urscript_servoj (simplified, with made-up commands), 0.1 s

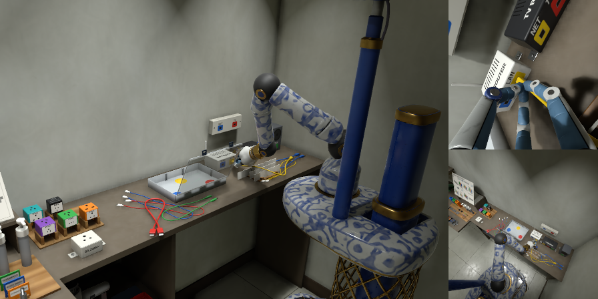R joints -38 54 -35 129 2 -47 -150, 595 7 840, 82 -10 -56, -57 -1 -82, 0, tips 0 -5 146, 8 3 148, -6 5 148. Torso joints 532. Base. Camera -658 1169 1556, 71 -61 -36, -64 -77 5
servoj([-0.6663, 0.9401, -0.6124, 2.2582, 0.0309, -0.8267, -2.6261])
rq_move(255)
set_thumb([0.000, -0.005, 0.146])
set_index([0.008, 0.003, 0.148])
set_middle([-0.006, 0.005, 0.148])
set_torso([0.532])
set_base([0.000, 0.000, 0.0000])

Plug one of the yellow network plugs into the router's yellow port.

servoj([-0.6693, 0.9457, -0.6129, 2.2771, 0.0374, -0.8528, -2.6252])
rq_move(254)
set_thumb([0.000, -0.005, 0.145])
set_index([0.002, 0.001, 0.144])
set_middle([-0.001, 0.001, 0.144])
